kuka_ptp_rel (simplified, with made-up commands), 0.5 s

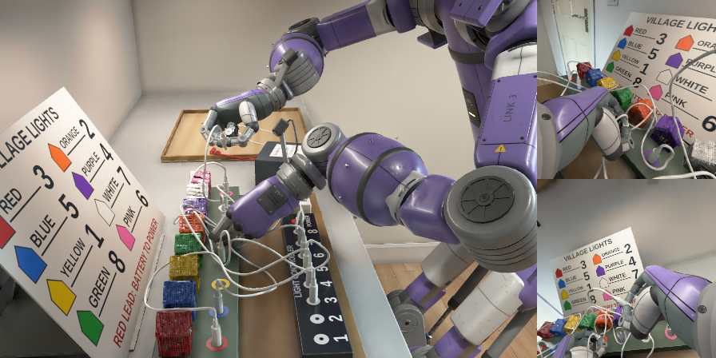R joints 92 38 -88 123 9 -56 138, 504 59 160, 20 79 -58, 97 -25 0, 0, tips 18 36 105, 19 55 108, 7 45 63, -10 43 56. L joints 56 49 -61 124 -4 -83 140, 510 172 53, 57 -38 -73, -53 -85 2, 0, tips 17 -35 106, 18 -57 108, 6 -44 67, -10 -41 59. Torso joints 422. Base. Camera 464 893 465, -4 -92 -40, -100 5 -1

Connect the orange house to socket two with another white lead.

R: PTP_REL {A1 -0.08, A2 0.03, A3 -0.03, A4 -0.13, A5 -0.04, A6 0.17, A7 0.02}
L: PTP_REL {A1 3.56, A2 7.77, A3 4.33, A4 13.91, A5 8.33, A6 -7.27, A7 -0.74}
L: GRIP(14.0)
L: SET_thumb({thumb_x -0.4, thumb_y 7.2, thumb_z 0.8})
L: SET_index({index_x -1.7, index_y -8.2, index_z 1.5})
L: SET_middle({middle_x 0.0, middle_y 0.4, middle_z 3.4})
L: SET_ring({ring_x 0.1, ring_y 1.0, ring_z 4.0})
